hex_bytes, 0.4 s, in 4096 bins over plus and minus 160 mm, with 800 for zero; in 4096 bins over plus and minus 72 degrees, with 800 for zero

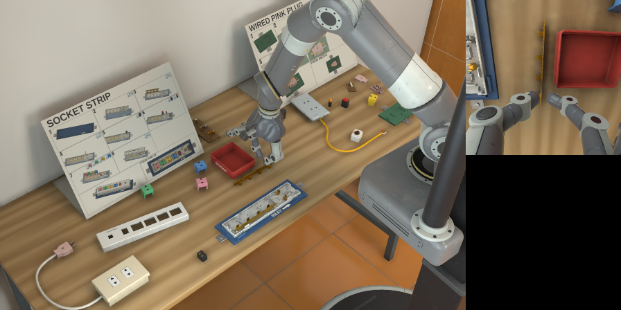R 85 1262 1344, -5 100 6, -63 -8 77, 10, tips 0 -18 176, 30 124 157, 0 15 178, -30 125 157. Base. Camera 1318, 0 68 73, 100 0 0

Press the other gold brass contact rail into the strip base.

7FD7EC8FB7F77F6802EF8800800800800800800800800800800800800800800800
